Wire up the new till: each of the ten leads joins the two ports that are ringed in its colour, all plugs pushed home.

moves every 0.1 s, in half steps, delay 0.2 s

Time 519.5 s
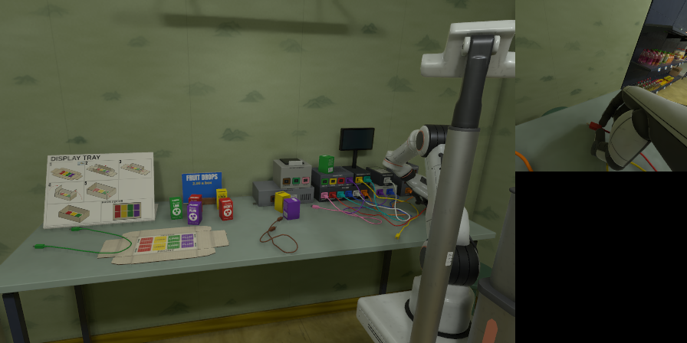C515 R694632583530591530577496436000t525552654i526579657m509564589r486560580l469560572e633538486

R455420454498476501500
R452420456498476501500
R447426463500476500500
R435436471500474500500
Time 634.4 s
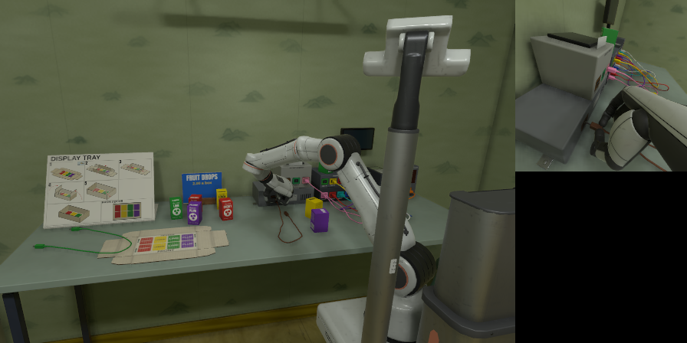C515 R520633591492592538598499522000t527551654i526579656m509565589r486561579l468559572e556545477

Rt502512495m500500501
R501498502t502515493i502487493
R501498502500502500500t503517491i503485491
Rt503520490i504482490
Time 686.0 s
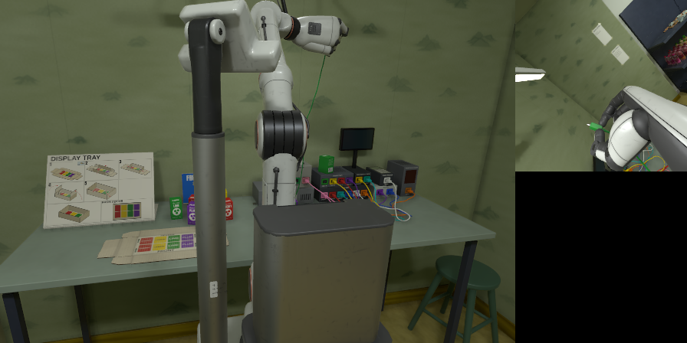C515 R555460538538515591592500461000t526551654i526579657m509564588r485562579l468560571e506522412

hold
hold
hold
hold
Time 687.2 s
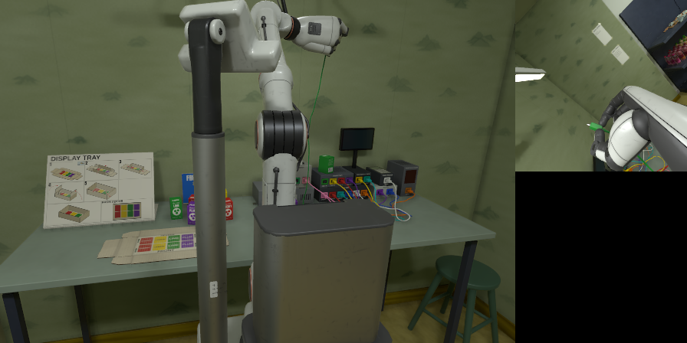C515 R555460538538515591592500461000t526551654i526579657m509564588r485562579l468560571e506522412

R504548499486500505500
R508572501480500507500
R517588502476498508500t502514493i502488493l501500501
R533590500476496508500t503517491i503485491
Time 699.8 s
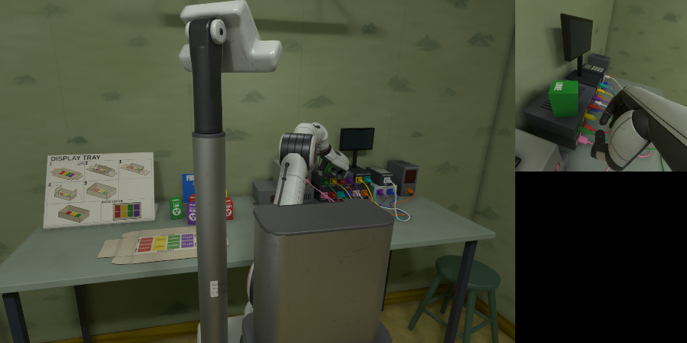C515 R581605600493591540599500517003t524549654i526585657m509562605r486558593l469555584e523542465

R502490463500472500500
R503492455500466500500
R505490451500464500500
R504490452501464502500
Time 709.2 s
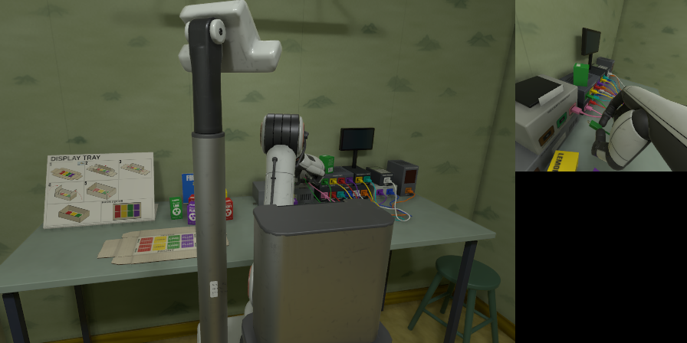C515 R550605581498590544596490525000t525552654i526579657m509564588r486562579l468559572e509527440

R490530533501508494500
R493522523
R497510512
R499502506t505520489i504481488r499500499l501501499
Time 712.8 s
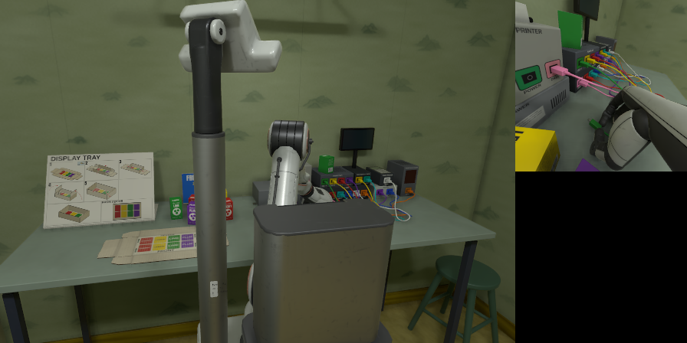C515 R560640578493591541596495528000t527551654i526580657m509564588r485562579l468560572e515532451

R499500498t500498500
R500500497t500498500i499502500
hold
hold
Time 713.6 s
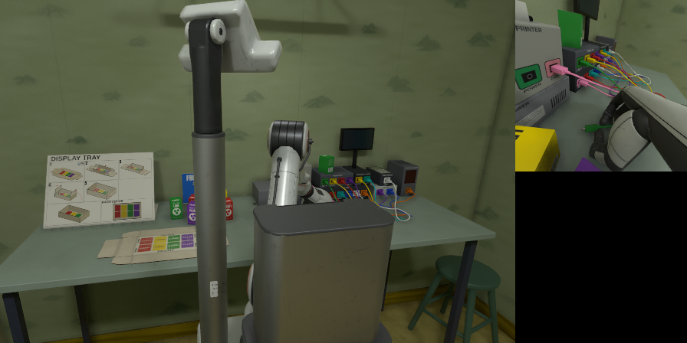C515 R560641577493591541596495528005t527548653i525584657m509564588r485561578l468560571e515532451

hold
R500498500500488500500t499496501i499503500m500500501r500500501l500500501
R500496503500478500500t498496501i499505500m500499507r500499505l501498505
R498496504501474502500t497495502i499505500m500499508r501495507l501497509
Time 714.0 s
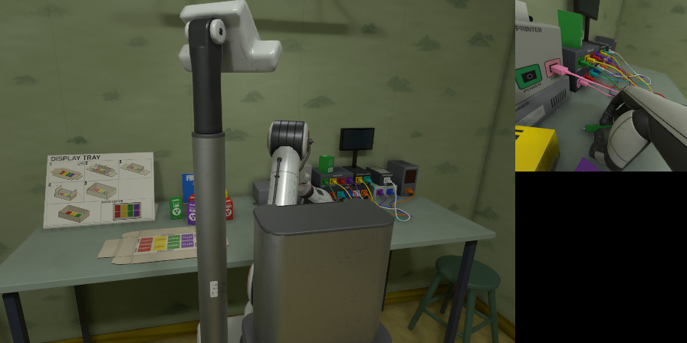C515 R560641578493591541596495529005t527548653i525584657m509564588r485561578l468560571e515532451

R496498505501474502500t497496502i500501500m500499508r500499507l501498505
R498498504500476500500t497497502m500500508r500499504l501498507
R495500504500478500500t497497501m500499507r500500503l501499506
R495502504500480500500m500498505r500500503
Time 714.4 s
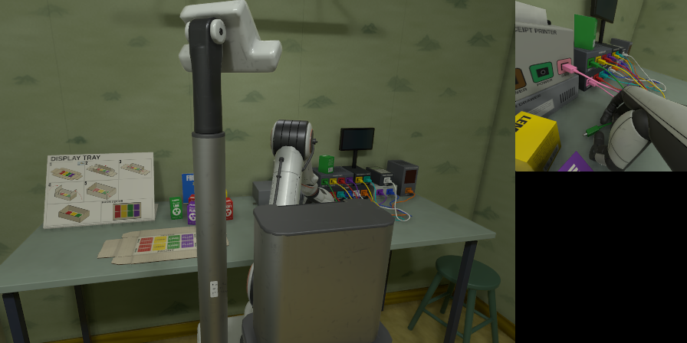C515 R559641579485591539589495544010t525545654i525589657m509563596r486558585l469557578e517532449

R498502504500484500500m500500503r500500503
R498504501t498497502m500500503r500500503l501500501
R500506500r500500503
Rr500500503
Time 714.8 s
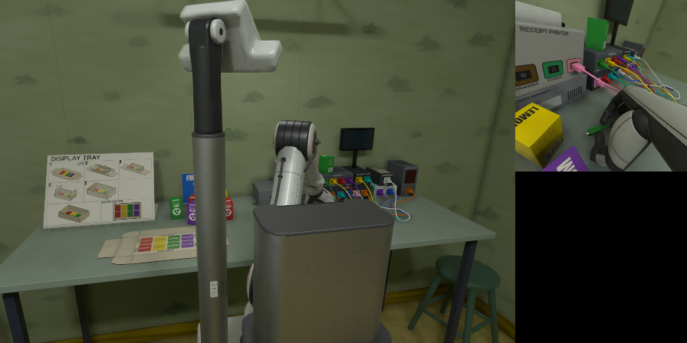C515 R558641580479591536582496558009t524544654i525588657m509561604r486558590l469556584e519532449

Rr500499502
Rt499497503r500499502
hold
R499506498
R496504501
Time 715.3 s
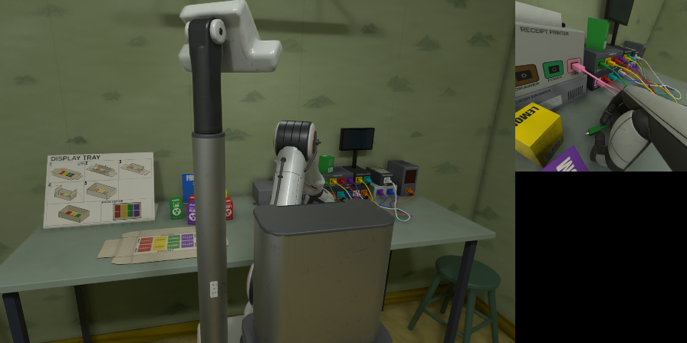C515 R558641580479591536582496558009t524544654i525588657m509561606r486557593l470556584e519532449

R492502503t499497503
hold
R497506502
hold
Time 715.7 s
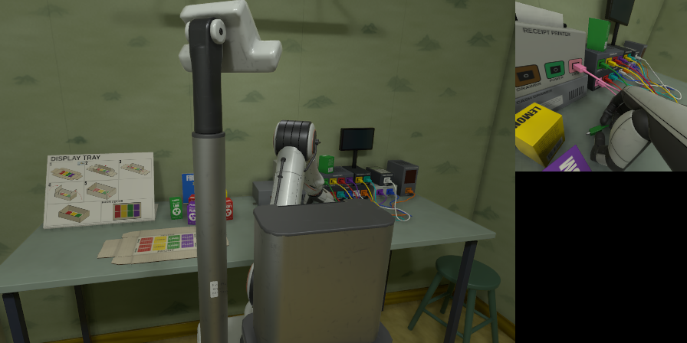C515 R557640580479591536582496558008t523545655i525588657m509561606r486557594l470556584e519532449

Rt500496503
hold
Rt501496503
Rt501500502i500497500
Rt501504500i501495500
Ri500495500
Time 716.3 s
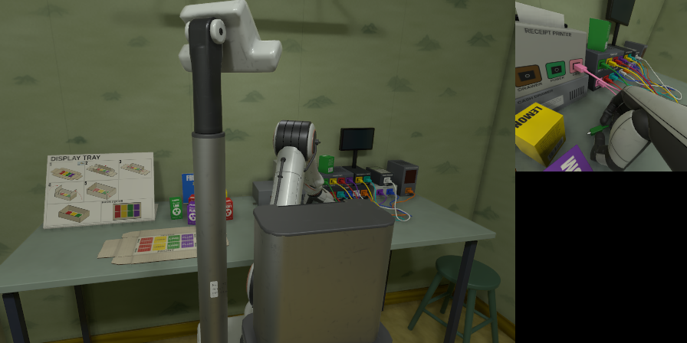C515 R557640580479591536581496558008t523545655i525588657m509561606r486557594l470556584e519532449

R500506500t500504500i501494500
Ri500499500
Rt499498500i500499499
Rt500507497i501491495m500500498r500500498l500500498
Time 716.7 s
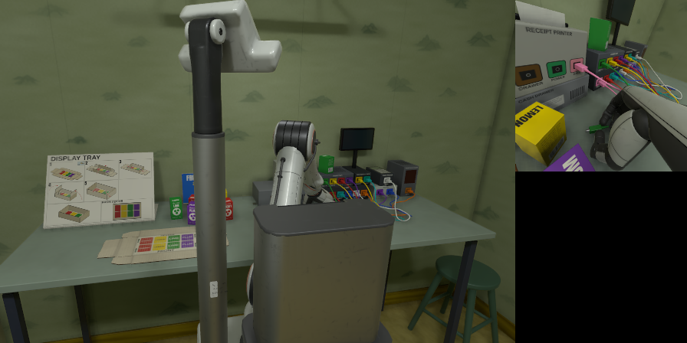C515 R557641580479591536582496558002t525549654i525583657m509561606r486557594l470556584e519532450

Rt501517492i504481489m500499495r500500496l501500496
Rt502524489i505476486r500500496
Rt502522489i503479487m500500495r500500496l501501496
Rt503523488i500477485m500500495r500500496l501501496
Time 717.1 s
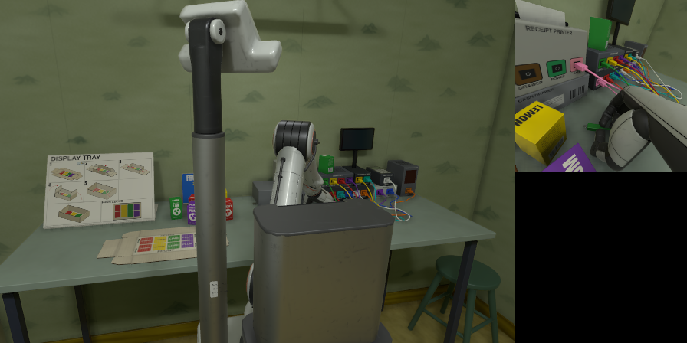C515 R557641580479591536582496558000t526551653i526579655m509561604r486557593l470556583e519532450

Rt504524488i504476485r500500496
Rt502519491i504480488m500500496r500501496l500501497
Rt503520490i505479487m500500496r500501496l500501497
Rt503522488i505477485m500500496r499501496l500501497
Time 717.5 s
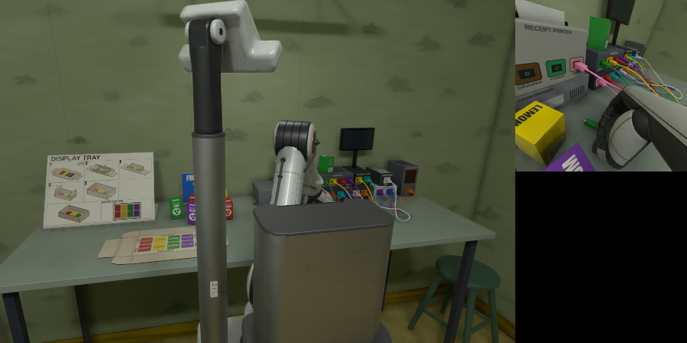C515 R557641580479591536582496558000t525556652i527575655m509561597r486557587l470557578e519532450

Rt503523488m500501496r499501496l500501497
hold
R502500499
R504490495492500496500t503524487i505476484m500502498r500502499l500501499
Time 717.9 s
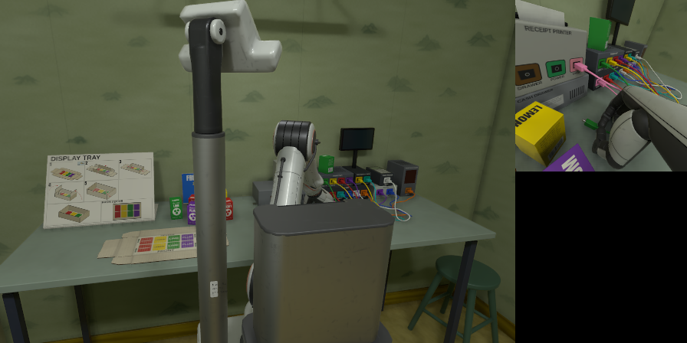C515 R557641580479591536582496558000t525556653i527575656m509561592r486558582l470558574e519532450

R507476490481502492500
R507462482473498488500
R508458471472492486500t504525485i506475482r499502499
R508464464479480489500
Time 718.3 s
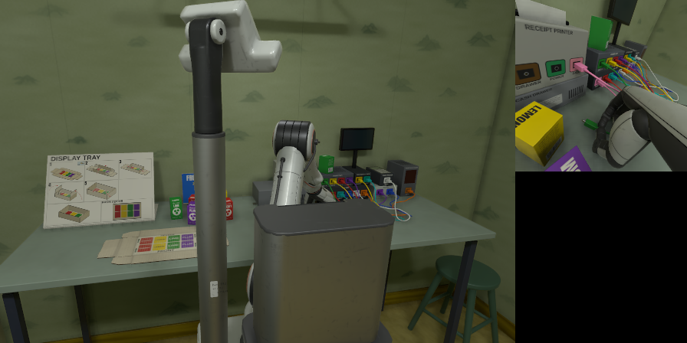C515 R558639579482594531582497557000t525556654i527575657m509564589r486560580l469559572e518532449

R507472457487470492500
R509480453492466496500
R509482453495466496500
R506488458497466500500
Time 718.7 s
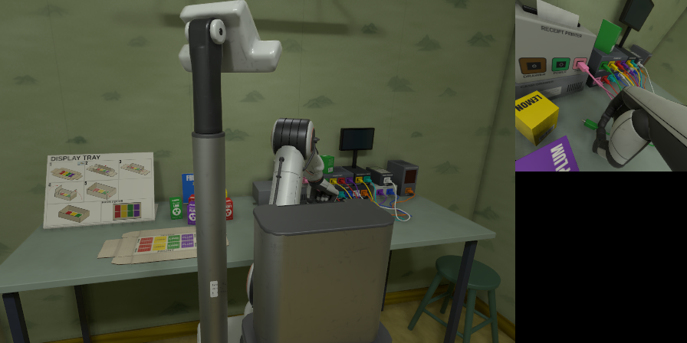C515 R560633571488598513573500568000t525556654i526575657m509564589r485561579l469560572e517530445

R502492463498466501500
R499500468501468504500
R494506469502470509500
R491510472504470512500
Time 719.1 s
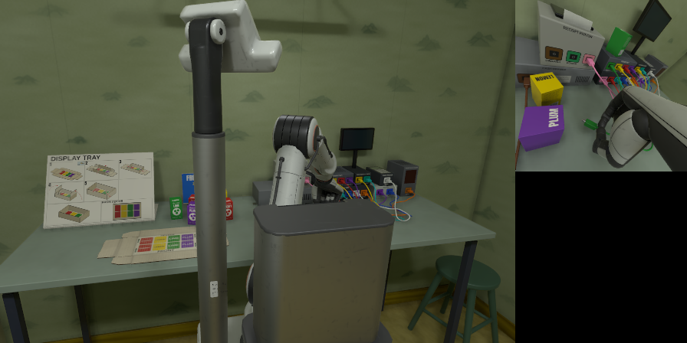C515 R561630562487599508553501585000t525556654i526575657m509564589r485561579l469560572e518527438

R489512473505468514500
R489516473504468515500
R489518476505468516500
R489520478505470519500
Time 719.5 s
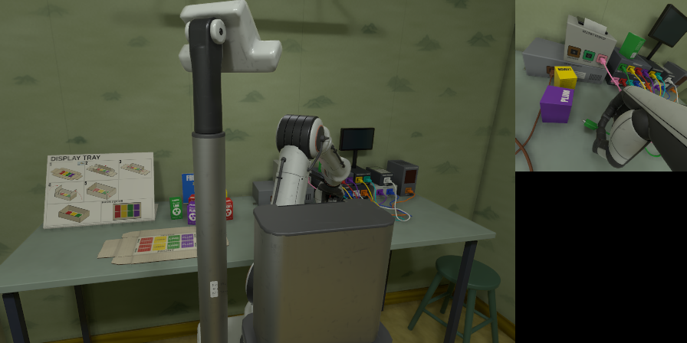C515 R559632556478597506532502595000t525556654i526575657m509564589r485561579l469560572e521527437

R491526482503476520500
R492530486502482519500
R492528493503488518500
R495518496502492513500
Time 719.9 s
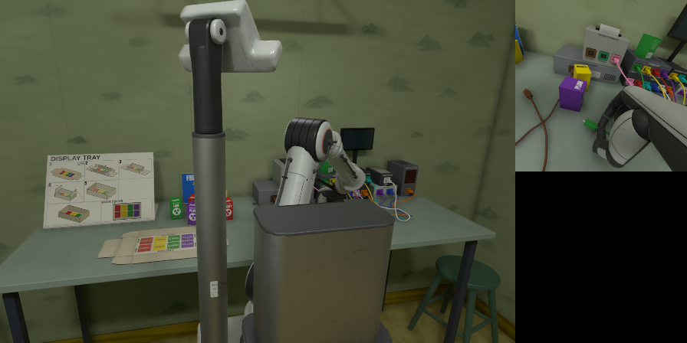C515 R556636551467594503513501599000t525556654i526575657m509564589r485561579l469560572e527530440

R498508497
hold
Rt503523487i505477484
Rt503519490i505480487m500501499r500501499l500500499
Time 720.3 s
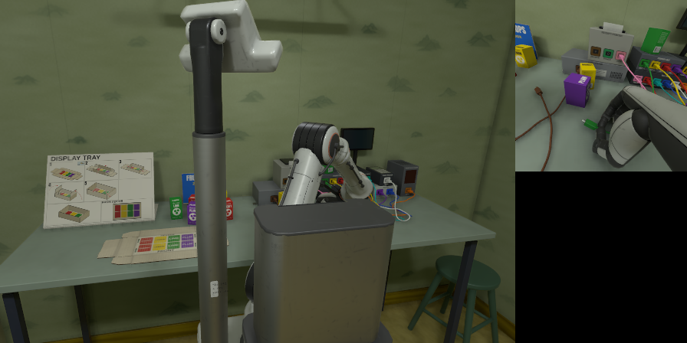C515 R555640550457590502504500600000t525556654i526575657m509564589r485561579l469560572e531533444

Rt503516491i504483489m499500500r500501500l501500500
R499498498t501506495i501495494m500498506r500498505l501498505
Rt500493499i499508498m500497514r500496512l501497509
Rt500489500i499513499m500499510r500497508
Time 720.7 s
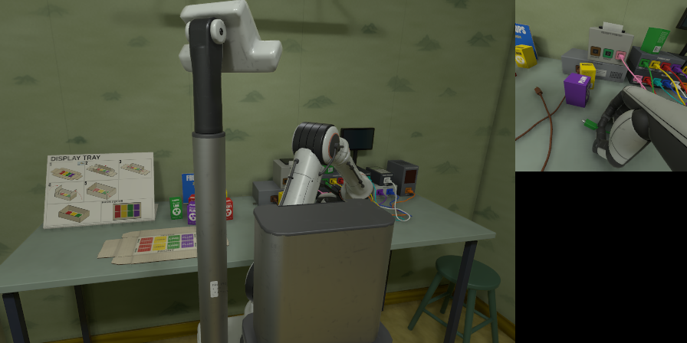C515 R555640550457590502504500600000t525556654i526575657m509564589r485562579l468560572e531533444

Rt500486503i498515501m500500505
Rt500493502i499508502m500500503r500500503l501500502
Ri500502501m500499505l501500502
Ri500499500m500500503r500500503l501500502
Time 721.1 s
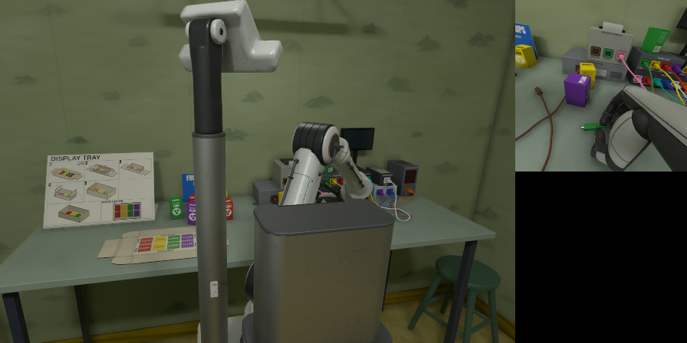C515 R555640550457590501504500600007t525547654i525587656m509562600r486558589l469557580e531532444

Rm499501503r500500503l500500502
Rr500499502l500499502
hold
Rt499501499l501499501
hold
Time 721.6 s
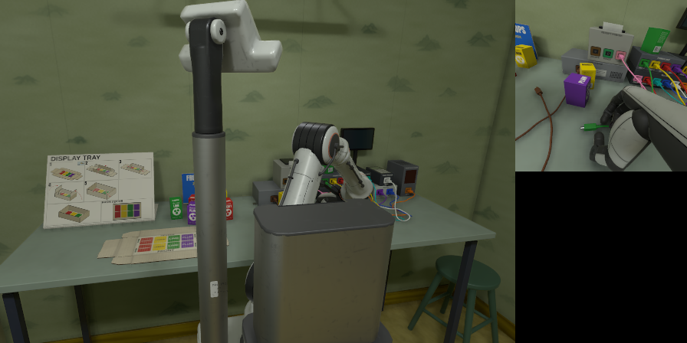C515 R555640550457590501504500600010t525544655i525589657m508562605r486557594l469556584e531532444

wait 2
R494498499502490499500t501500501
R490496500503478500500
R490496500503474500500
R491498502503474500500
R490500500504474502500
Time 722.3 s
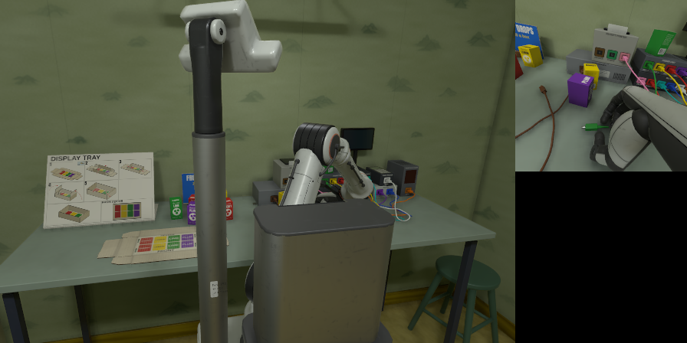C515 R554640550457590499496499600009t524545655i525589657m508562605r486557594l470555584e532533446

R490500500502474503500
R490498500501474502500
R488498501503476500500
R493498500503484500500
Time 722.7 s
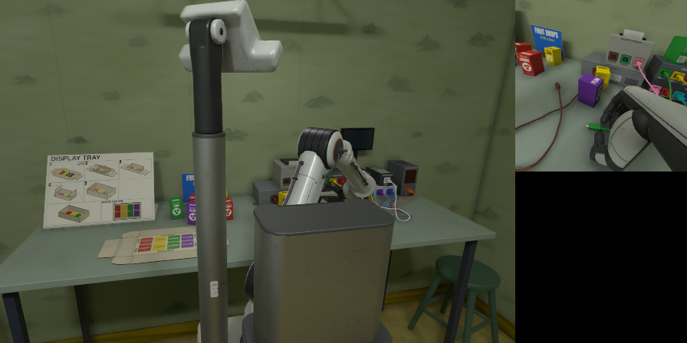C515 R552640550458590493477497597009t525545655i525589657m508562605r486557594l470555584e536537450

hold
R499500498
hold
hold
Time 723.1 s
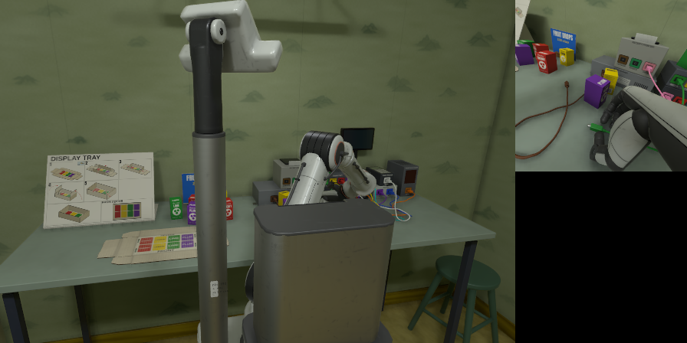C515 R551640550459591489465495594009t525545655i525589657m508562605r486557594l470555584e538539453

Rt499499500
Rt499504500i500495500
hold
R499500498t500504500i501495500
Rt500503500i501495500
Ri501495500
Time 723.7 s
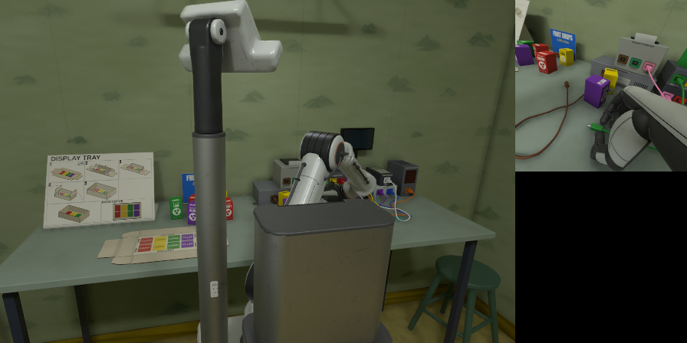C515 R551640550459590489465496594005t524548655i525586657m508562605r486557594l470555584e538539453

Rt500502500i500495500
Rt500503500i500499500
Rt500507496i501491495m500500498r500500498l500500499
Rt502517491i503483489m501499495r500500496l501500496
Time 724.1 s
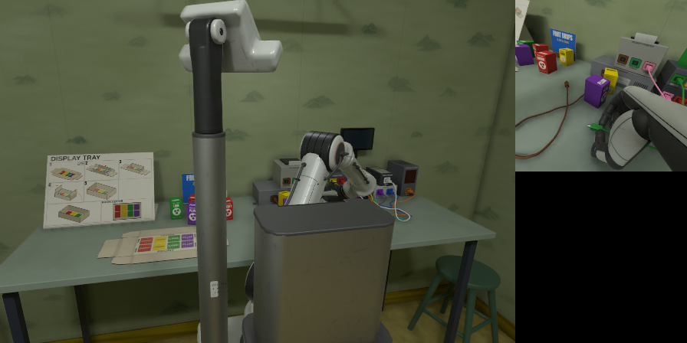C515 R551640550459590489465496594000t525551655i526582657m508562605r486557594l470555584e538539453

Rt503520489i504479487r500500496l501501496
Rt502516492i503484491m500500495r500500496l502501496
Rt502512494i503486493m500500495r500500496l501501496
Rt501510495i502489494r500501496
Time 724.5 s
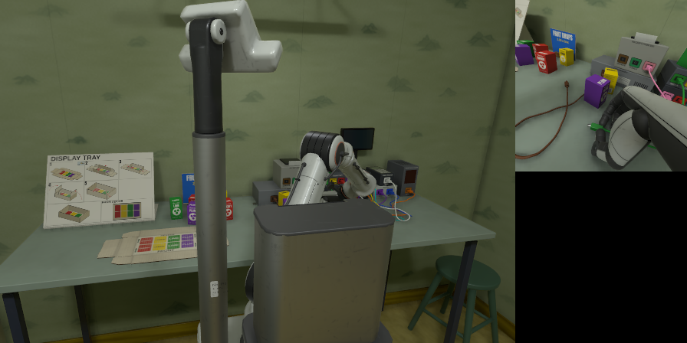C515 R551640550459590489465496594000t525552654i526580656m509561601r486557590l470556581e538540453

Rm500500496r500501496l500501497
Rm500500496r500501496l500501497
hold
Rm500500496r500501496l500501497
